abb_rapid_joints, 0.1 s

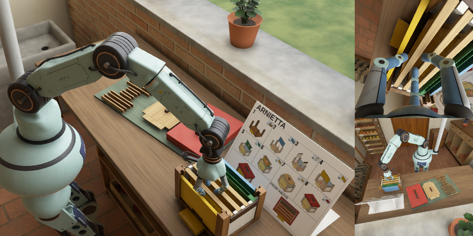R joints 41 49 76 3 52 -58, 449 -403 141, -1 0 -100, 97 25 -1, 34, tips 0 -24 148, 21 14 147, -21 15 147. Torso joints 315. Base. Camera 81 -1082 1131, 27 70 -66, 93 -36 0
MoveAbsJ [41.2,49.1,76.3,3.3,51.6,-57.7], vmax, fine, tool0;
g_MoveTo 33.9;
Set_thumb [0.0,-23.6,147.7];
Set_index [21.2,14.4,147.4];
Set_middle [-20.6,15.3,146.6];
Set_torso [314.5];
Set_base [0.0,0.0,0.0];

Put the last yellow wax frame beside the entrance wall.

MoveAbsJ [41.2,47.8,76.4,3.3,52.8,-57.8], vmax, fine, tool0;
g_MoveTo 35.1;
Set_thumb [0.0,-24.6,147.7];
Set_index [19.3,13.9,148.8];
Set_middle [-23.6,15.3,149.6];
Set_base [0.0,0.1,0.0];
